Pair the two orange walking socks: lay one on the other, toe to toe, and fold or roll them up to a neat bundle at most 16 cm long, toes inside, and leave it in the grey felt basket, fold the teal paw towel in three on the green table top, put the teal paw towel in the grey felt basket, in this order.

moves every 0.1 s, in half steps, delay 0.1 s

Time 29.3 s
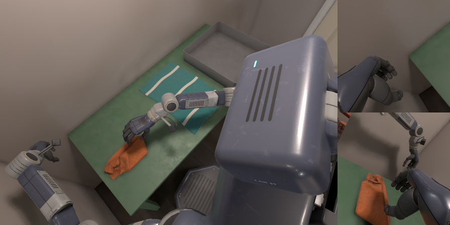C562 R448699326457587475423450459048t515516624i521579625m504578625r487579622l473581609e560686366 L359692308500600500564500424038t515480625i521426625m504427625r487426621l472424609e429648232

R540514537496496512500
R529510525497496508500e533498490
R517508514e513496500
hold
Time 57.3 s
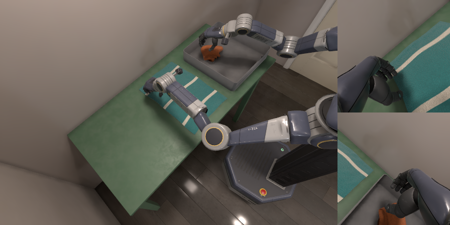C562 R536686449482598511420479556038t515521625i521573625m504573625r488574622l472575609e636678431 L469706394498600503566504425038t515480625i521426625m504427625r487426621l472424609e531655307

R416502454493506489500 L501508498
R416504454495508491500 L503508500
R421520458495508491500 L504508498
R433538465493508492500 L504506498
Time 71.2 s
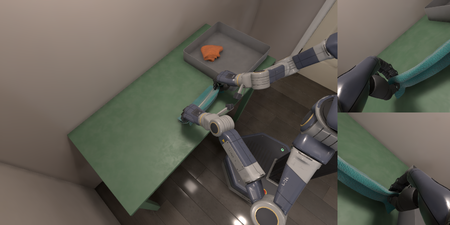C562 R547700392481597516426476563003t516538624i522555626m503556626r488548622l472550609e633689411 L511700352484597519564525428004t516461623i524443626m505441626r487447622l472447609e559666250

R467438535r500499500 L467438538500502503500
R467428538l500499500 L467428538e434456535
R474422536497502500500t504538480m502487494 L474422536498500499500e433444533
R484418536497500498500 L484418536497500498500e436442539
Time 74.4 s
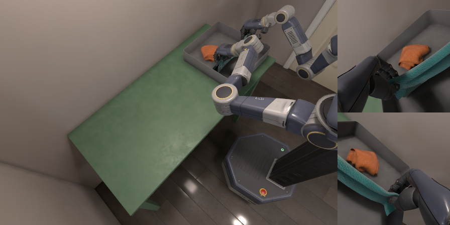C562 R598698472490599508426488566002t516537625i521553626m503554626r488547622l472549609e665697406 L561698434492599509565512425004t516462623i524443625m505441625r487447622l472447609e542652341

R547546450497500495500 L548544449l500501500
R532546466 L530544465i495521491
R502546494 L501546496
R483544515498500499500 L482544516
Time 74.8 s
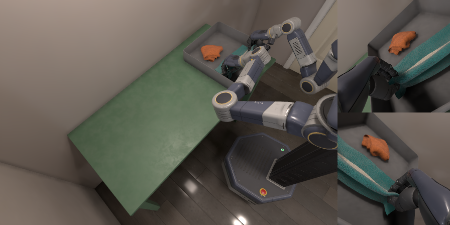C562 R608709462494600505425492566002t516537625i521553626m503554626r488547622l472549609e664700387 L570709424495600505565507424004t516462623i524443625m504442626r487447622l472447609e543658337

R481534521 L479534519t504465482m500512495r501503499
R487522513t504536483i498481491m501490495r500502500l500502500 L487522513t504468484i495518492m500510495r501501500l500498500
R495512506t501517493i499496497m501502498r500508500l498509501 L495512503t501486494i496505497m500500498r500492501l499490501
R499510504500500500500t500492499i500515500m501512499r499527502l498521501 Lt500510500i497488500m500487500r500479501l499482501
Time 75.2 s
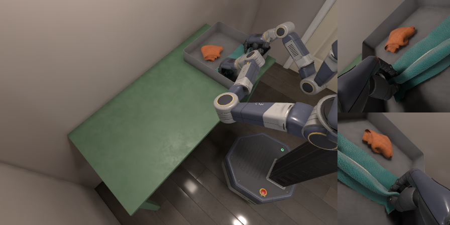C562 R605715465494600505425493566002t516536625i521553626m503554626r488547622l472549609e665700388 L567715427495600505565507424004t515462624i524444626m504442625r487448622l472447609e545660338

R498510506t499481500i500519500m501517500r499526500l501527500 Lt500520501i500481500m501487500r500476500l500479500
Rt499478499i499520499m500517500r500519500l502520499 Lt500523501i500481499m500483500r501482498l501487500
Rt499481499i499520499m500519500r501508498l502509499 Lt500520500i500484499m500485500l501491499
Rt499488499i499515499m500515500l501504499 Lt500513499i500489499m500487500r500498499l501495499
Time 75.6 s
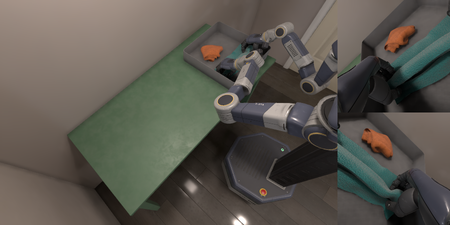C562 R604716466494600505425493566032t515522624i521569625m504569624r487573622l472575610e665700388 L567716428495600505565507424034t515478624i521428625m504430625r487425622l472426610e545660338

Rt500498500i500511499m500512500 Lt500502500
Rt500505501i500506500m500507501r500499500l501500500 Lt500495501i500495500m500494501r500502501l501500500
R502500497t501516500i501494501m500497501r500498500l500498500 L502500497t501484500i500506501m500503501r500504500l500502500
R504500495t502527495i500485500m500491500 L504500495t502473495i499514499m500508499
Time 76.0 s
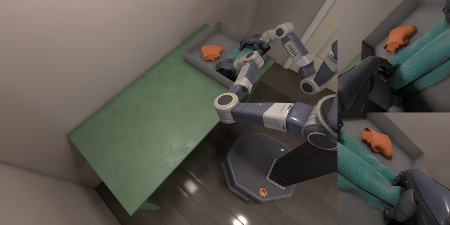C562 R604716465494600505425493566055t515513624i520584624m504583624r488576621l473579609e665700388 L567716428495600505565507424053t515487624i521417624m504419624r487422621l473422609e545660338

R505500494t503536489i500477498m500486498 L505500494t503464489i499522497m500512498r500502500e497494500
R506500492i500482497m500488498r500497500l500497500 L505502494t502474491m500511498r500503500l500503500
R505500494t501509497i500491498m500492499r500494500l500495500 L505500494t500492498i500508499m500507500r500505500l500505500
R503502492t499497503i500495500r500493500l500493500 L505500494t499505503i500503500r500507500l500507500
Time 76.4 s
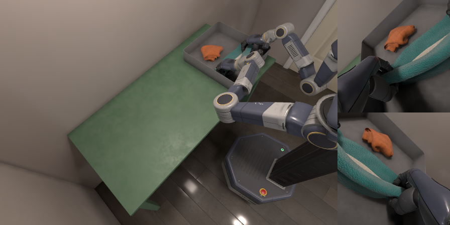C562 R605716465494600505425493566011t517544618i521568624m504572624r488574621l473576609e664700387 L567717427495600505565507424010t517456618i520433623m504429623r487426621l472424609e544660338

R503502492t499494504i500497500m500497501r500494500l500494500 L505502494t499507504i501502501m500503501r500506500l500506500
R505500494t499492504r500496500l500496500 L505502494t499509504i501501501m500502501r500504500l500504500
R505502494t499494502i500498500r500496500l500497500 L506502492t499507503r500503500l500503500
R504502495t499495501i500499500l500497500 Lm500502500r500503500l500503500
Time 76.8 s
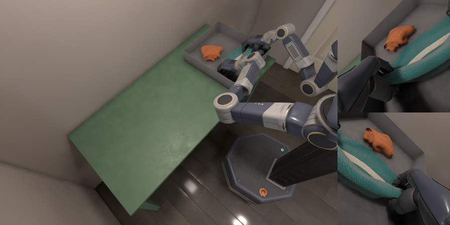C562 R606716464494600505425492566016t516538622i521568625m504570625r488567621l472569609e664700385 L568717426495600505565507424016t516463622i521432625m504430625r487433621l472432609e544660337

Rt499496501 Lt499503501
R502502497 Lt500502501i500501500r500502500
Rt500497501i500500501 Lt500502501
Lt500502500
Rt500498500 Lr500501500l500501500
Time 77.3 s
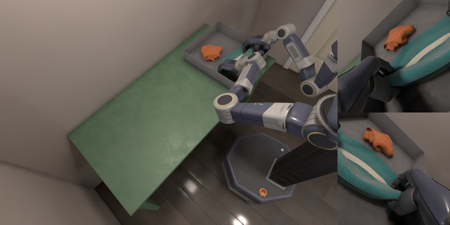C562 R606717464494600505425492566022t515531624i521568625m504569625r488565621l472566609e664700385 L568717426495600505565507424022t515469624i521432625m504430625r487437622l472434609e544660337

R501498498r500499500 L502500497
R502480497t500499500 L504482495
R504458495 L504458495
R505428497 L502428494e483468505
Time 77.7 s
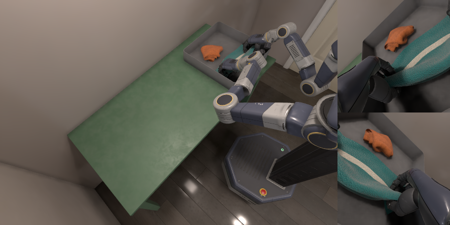C562 R606712463494600505425493566024t515530624i521568626m504568625r488564621l472566609e664700387 L569713426495600505565507424022t515470624i521432625m504432625r487437622l472435609e544659337

R508408499502500501500t500493501i500502500m500502501r500508500l500507500 L500408490502500501500
R514402501505500507500t500488501i500508500m500508501r500511500l500512500 L497402485506500505500t500507500i500497500m500497500r500492500l500492500
R518406504510500510500r500511500l500512500e515488555 L494404482511500509500t500513500i500491500m500491500r500486500l500488500e479464494
R516416502510500510500r500507500e516488551 L494414482510500510500l500488500e481464495
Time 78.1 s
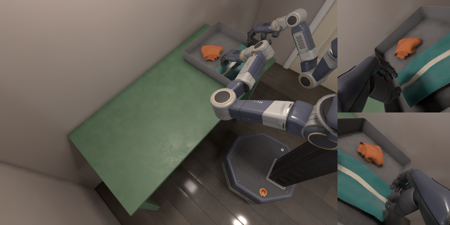C562 R608695464491599508426488566036t515522625i521573626m504573626r488572622l472574609e666699397 L568695424493599508565511425027t515473624i521431625m504431625r487433622l472431609e541653337

R516430502507500508500e510488546 L495430483508500509500l500492500e487472494
R510446503505498507500 L496448486508500506500e489480494
R506460502503498505500 L496462489505500504500
R506478499 L498478493
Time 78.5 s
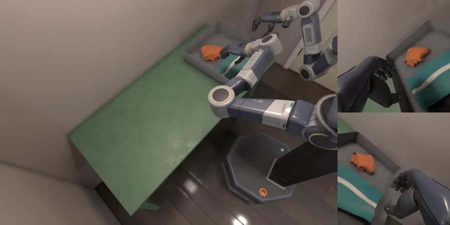C562 R611681465485598513426481564043t515518625i521576626m504576626r488577622l472579609e668696406 L567681421487598515564520426043t515482624i521424625m504423625r487423622l472421609e537647336

L501492496502500501500
R501498498
hold
hold
hold
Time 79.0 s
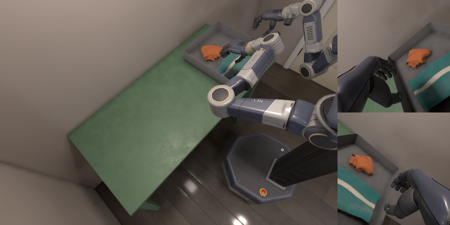C562 R611679465485598513426480564043t515518625i521576626m504576626r488577622l472579609e668695408 L567679421486598516564521426044t515483624i521424625m504423625r487423622l472421609e537646336

R498498496 L500500497
L498500496
hold
hold
hold
